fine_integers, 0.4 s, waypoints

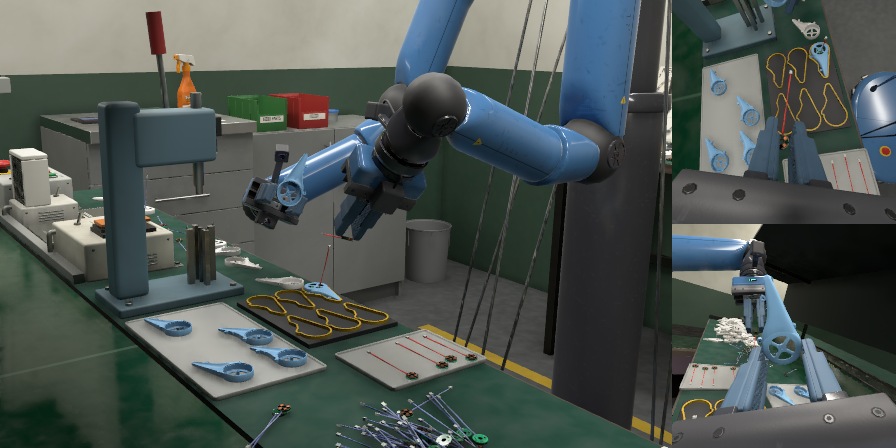R 479 13 174, 3 97 23, 89 -13 43, 39. L 431 200 174, 27 -58 -77, -95 -3 -31, 15. Base. Camera 740 1178 426, -28 -93 -24, -96 28 1
47910,1264,17424,-8440,-13196,-16976,3893,43121,19961,17424,18944,-20255,9517,1537,0,0,0

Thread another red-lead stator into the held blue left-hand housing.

47917,1259,17414,-8445,-13198,-16972,0,46126,14199,23288,17719,-22601,9853,623,15,9,0
